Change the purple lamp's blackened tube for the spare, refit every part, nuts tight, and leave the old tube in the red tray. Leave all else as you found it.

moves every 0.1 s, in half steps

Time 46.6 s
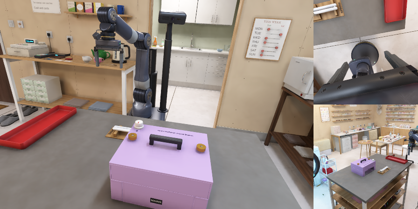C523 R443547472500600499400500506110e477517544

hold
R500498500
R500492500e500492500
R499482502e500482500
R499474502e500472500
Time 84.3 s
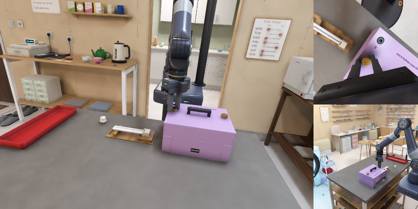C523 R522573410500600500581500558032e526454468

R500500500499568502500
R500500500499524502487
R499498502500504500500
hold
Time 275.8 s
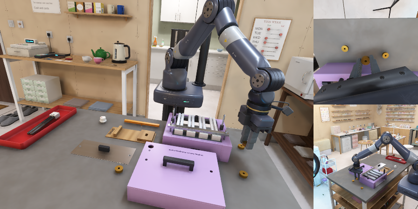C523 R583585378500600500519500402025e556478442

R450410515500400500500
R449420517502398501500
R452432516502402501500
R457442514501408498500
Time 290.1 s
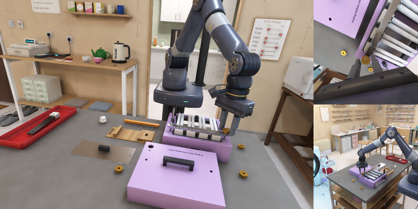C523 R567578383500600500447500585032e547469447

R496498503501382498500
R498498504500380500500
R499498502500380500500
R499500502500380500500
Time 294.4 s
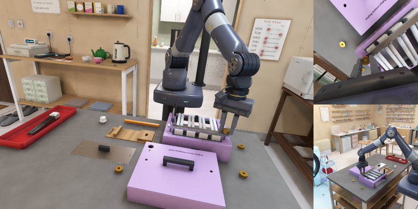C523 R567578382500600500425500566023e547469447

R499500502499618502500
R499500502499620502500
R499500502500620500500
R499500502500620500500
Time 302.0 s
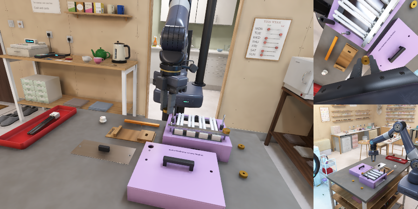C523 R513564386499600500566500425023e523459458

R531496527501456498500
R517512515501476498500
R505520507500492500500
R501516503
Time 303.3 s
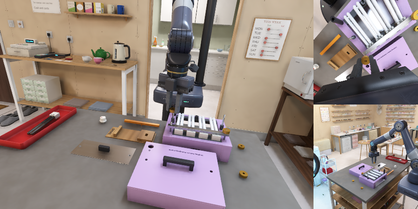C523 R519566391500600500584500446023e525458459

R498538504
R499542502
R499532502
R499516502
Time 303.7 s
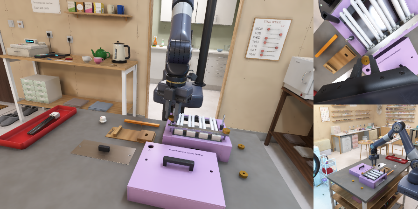C523 R519574391500600500584500446023e524461455

hold
R499498502
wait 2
R499500502
R499502502
R499506502
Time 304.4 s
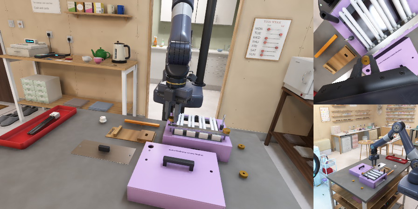C523 R519575391500600500584500446023e524461455

R499508502
R499510502
R499510502
R499510502
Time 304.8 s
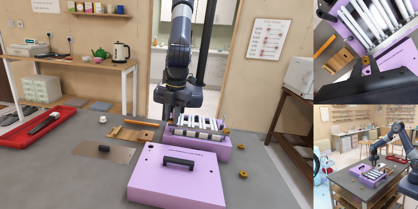C523 R519577391500600500584500446023e524462453

R499510502
R499510502
R499510502
R499512502
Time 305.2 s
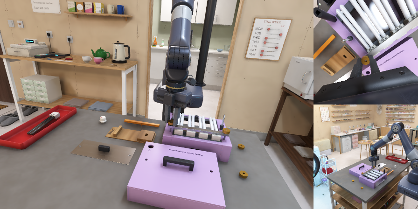C523 R519578391500600500584500446023e524463453

R499500502
hold
hold
hold
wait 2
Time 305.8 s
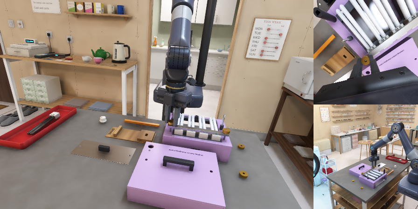C523 R519578391500600500584500446023e524463453

R499500502500548500500
R499500502500598500500
R499502502500618500500
R499502502500620500500
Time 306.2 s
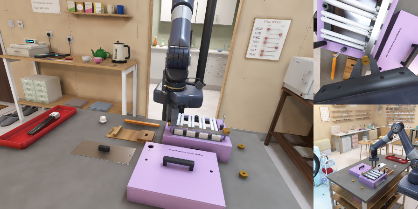C523 R519578391500600500541500409023e524463453

R499502502500618500500
R499502502500618500500
R499502502499618502500
R499502502499618502500
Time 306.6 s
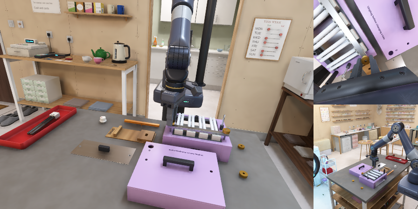C523 R519578391500600500447500415023e524463453

R499502502500620500500
R499502502500622500500
R499502502500620500500
R499502502500620500500
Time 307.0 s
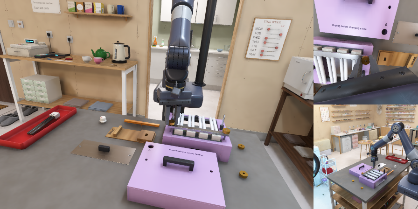C523 R519578391500600500401500488023e524463453

R499502502500620500500
R499502502500620500500
R499502502500618500500
R499500502500620500500
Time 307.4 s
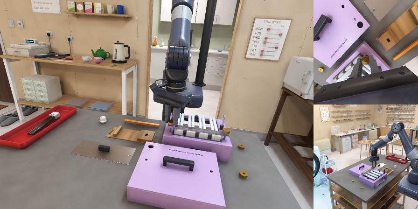C523 R519578391500600500428501570023e524463453

R497500501502620501500
R499502502502620501500
R499502502499618502500
R499500502499620502500
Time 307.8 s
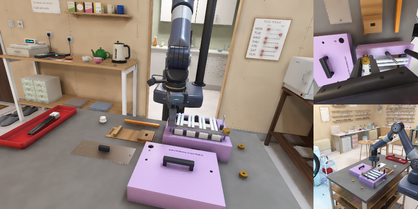C523 R519578391500600500508500600023e524463453

R499500502500618500500
R499500502500620500500
R499500502500618500500
R499500502500612500500
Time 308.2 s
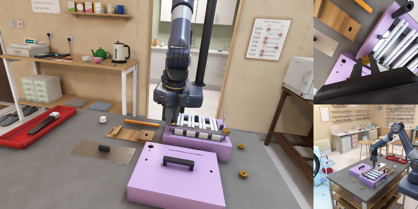C523 R519578391500600500576500565023e524463453

R499500502500570500500
R499500502500526500510
R499500502500504500509
hold
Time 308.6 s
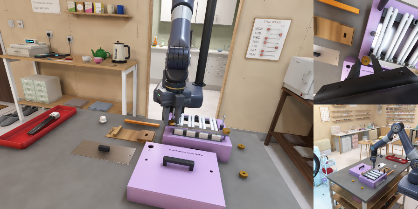C523 R519579391500600500592500539032e524463453

R499500502500500500500
R499500502500492500500
R499498502500450500500
R499496502500406500500
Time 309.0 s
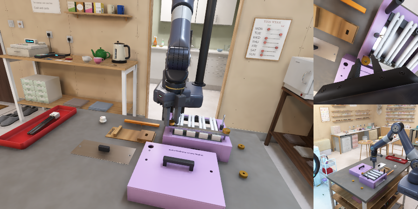C523 R519579391500600500580500560032e524463453

R499496502500386500500
R499498502500382500500
R499498502500380500500
R499498502501380498500
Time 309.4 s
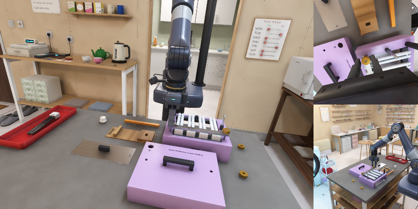C523 R519578391500600500504500600032e524463453

R499500502501380498500
R499500502500382500500
R499498502498382499500
R499498502499380497500
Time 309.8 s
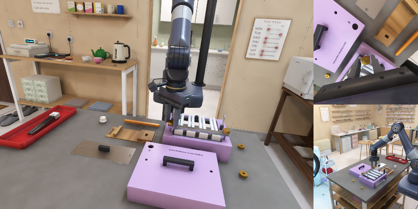C523 R519578391500600500433500574032e524463453

R499500502500382500500
R499500502500380500500
R499498502500380500500
R499498502500380500500
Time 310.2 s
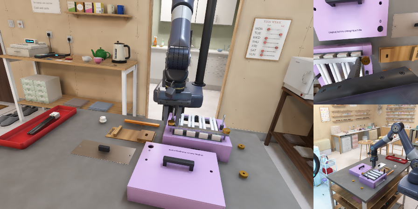C523 R519578391500600500400500496032e524463453

R499498502500380500500
R499498502500380500500
R499500502500380500500
R499500502500382500500
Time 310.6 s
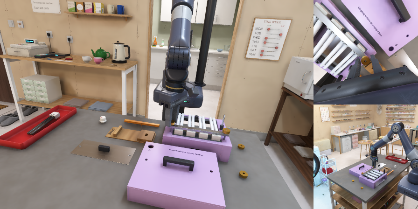C523 R519578391500600500450500413032e524463453

R501500503500382500500
R499498502501382498500
R499498502501380498500
R499498502500380500500
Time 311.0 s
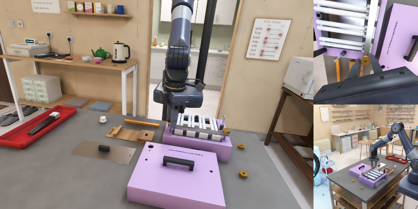C523 R519578391500600500535500406032e524463453

R499498502498382499500
R499498502498390499500
R499500502500430500500
R499500502500474500486
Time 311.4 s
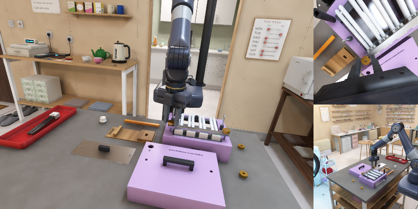C523 R519578391500600500584500446031e524463453

hold
hold
hold
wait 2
R499498502500548500500
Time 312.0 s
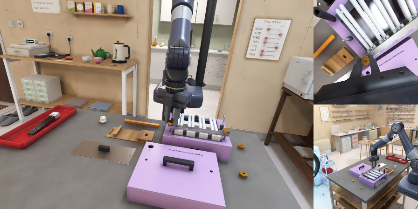C523 R519578391500600500584500446024e524463453

R499498502500598500500
R499498502500618500500
R499498502499620502500
R499498502499620502500
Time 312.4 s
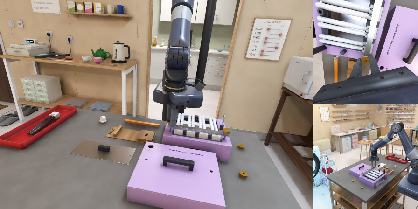C523 R519579391500600500520500402024e524463453

R499498502500618500500
R499498502500618500500
R499498502500620500500
R499498502500620500500
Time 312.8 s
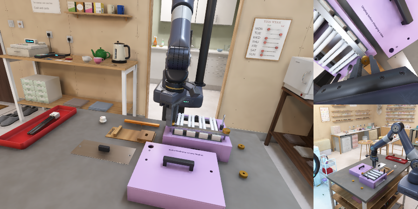C523 R519579391500600500446500416024e524463453

R500498500500620500500
R500498500500618500500
R500498500499620502500
R500498500499620502500
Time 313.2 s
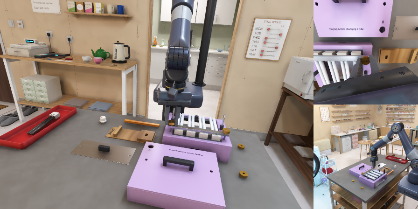C523 R519579391500600500400500500024e524463453

R499498502499620502500
R497498501500620500500
R497498501500620500500
R497498501499618502500
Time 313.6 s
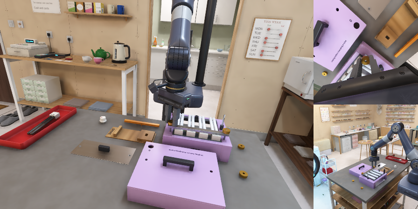C523 R519579391501600500437500577024e524463453

R497498501499620502500
R497498501499618502500
R497498501499620502500
R497498501499620502500
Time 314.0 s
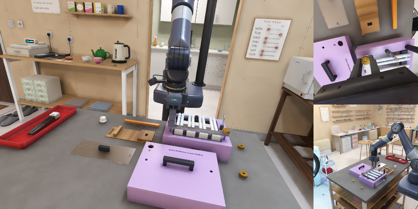C523 R519579391500600500509500600024e524463453

R499498502500618500500
R499498502500620500500
R499498502499614502500
R499498502499570502500
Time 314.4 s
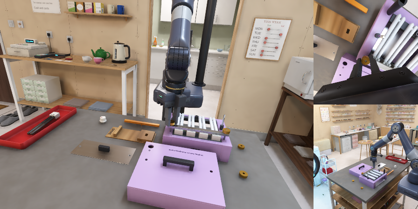C523 R519579391500600500588500548024e524463453

R499498502500524500510
R498498504500504500508
hold
hold
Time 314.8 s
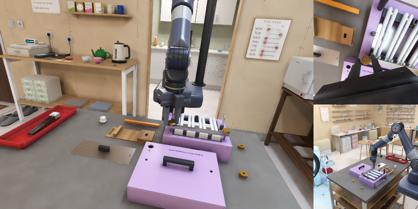C523 R519579391500600500593500538032e524463453

R499498502500492500500
R499498502500450500500
R499498502500406500500
R499498502500384500500
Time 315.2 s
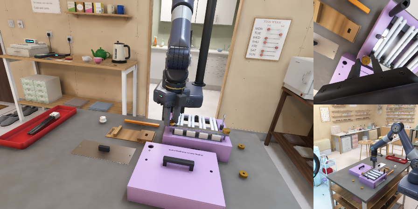C523 R519578391500600500580500560032e524463453

R499498502500382500500
R499500502501382498500
R499500502501380498500
R499498502499380497500
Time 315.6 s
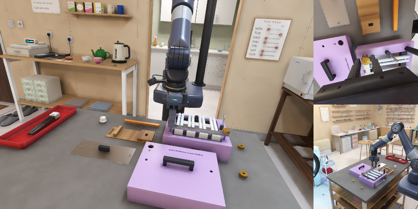C523 R519579391500600500505500600032e524463453

R499498502498382499500
R499498502500380500500
R501500503500382500500
R499500502500382500500
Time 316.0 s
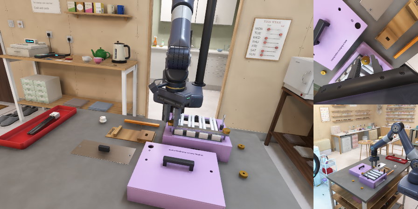C523 R519578391500600500419500559032e524463453

R499498502500382500500
R499498502501380498500
R499498502501380498500
R499500502500382500500
